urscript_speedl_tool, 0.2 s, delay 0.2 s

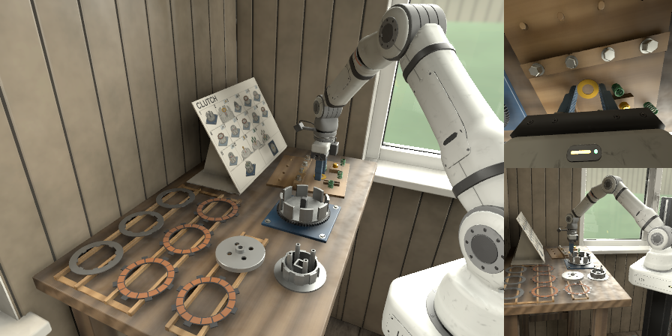R 226 487 965, 0 100 1, 42 0 91, 41. Base. Camera 507, 0 44 90, 100 -1 0

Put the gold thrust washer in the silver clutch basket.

speedl(in_tool([-0.013, -0.161, -0.134, 0.00, 0.00, 0.00]), a=5)
rq_move(183)
set_base([0.000, 0.000, 0.00])
